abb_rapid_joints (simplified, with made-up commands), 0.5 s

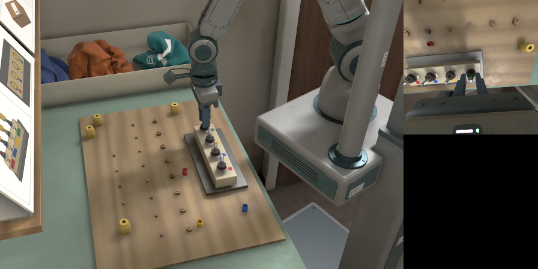R joints -55 25 0 130 0 26 -14, 274 306 91, -2 -1 -100, 93 -37 -1, 21. Torso joints 517. Base. Camera -543 916 867, 63 -46 -63, -59 -81 0
MoveAbsJ [-54.6,25.1,0.4,130.0,0.2,26.1,-13.7], v10, fine, tool0;
g_MoveTo 21.3;
Set_torso [517.3];
Set_base [0.0,0.0,0.0];

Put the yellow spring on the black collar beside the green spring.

MoveAbsJ [-59.9,17.6,1.6,127.6,-0.4,35.6,-6.8], v150, fine, tool0;
g_MoveTo 24.4;
Set_base [0.1,0.0,0.0];
